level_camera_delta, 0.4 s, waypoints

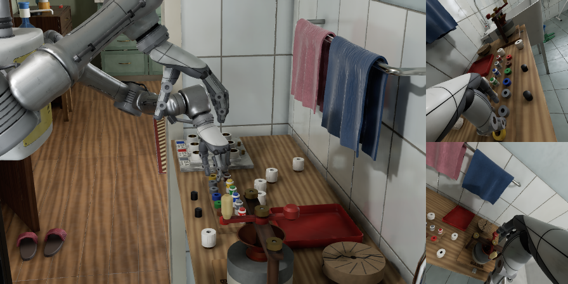R -46 325 1034, 0 100 0, 100 0 -4, 104, tips 9 -10 133, 25 112 135, 7 113 135, -11 113 131. L -1 658 1490, 0 100 0, -63 0 78, 21, tips 14 -25 134, 16 -76 135, 7 -47 80, -11 -43 71. Base. Camera 1492, 0 35 94, 100 0 0

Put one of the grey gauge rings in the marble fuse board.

R499499500 L500526500500500500499t500500500i500500500m500500500r500500500 B500500500
